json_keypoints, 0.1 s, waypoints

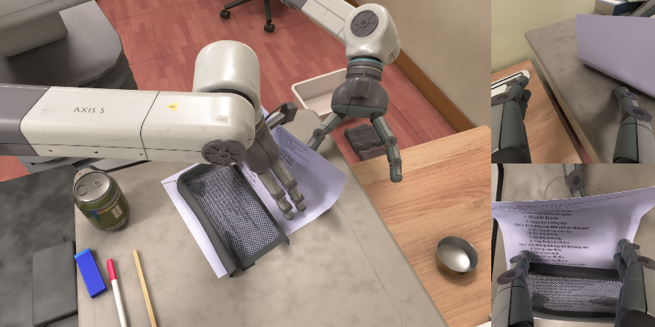R 557 238 50, 0 19 -98, 99 11 2, 126, tips 0 -74 146, 12 74 147, -12 72 148. L 614 371 52, 60 -60 -53, -74 -66 -8, 126, tips 0 75 145, 12 -74 147, -12 -74 147. Camera 876 51 571, -55 27 -79, 51 86 -7
{"right": {"points": [557.7, 215.5, 167.5, 484.9, 230.0, 48.2, 630.0, 246.8, 51.2], "thumb": [0.0, -74.0, 146.1], "index": [11.5, 74.3, 146.6], "middle": [-11.5, 71.9, 147.5]}, "left": {"points": [542.0, 443.3, 115.5, 559.6, 322.7, 45.6, 668.0, 419.8, 57.9], "thumb": [0.0, 74.9, 145.2], "index": [11.5, -74.1, 146.5], "middle": [-11.5, -74.0, 146.7]}}

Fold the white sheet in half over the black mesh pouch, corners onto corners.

{"right": {"points": [560.5, 198.9, 197.4, 486.9, 222.6, 80.0, 631.9, 240.6, 83.8], "thumb": [0.0, -75.0, 146.1], "index": [11.5, 74.6, 146.6], "middle": [-11.5, 73.9, 146.5]}, "left": {"points": [546.9, 442.0, 115.7, 563.5, 321.3, 45.8, 672.7, 417.4, 58.4], "thumb": [0.0, 75.5, 145.6], "middle": [-11.5, -73.3, 147.2]}}
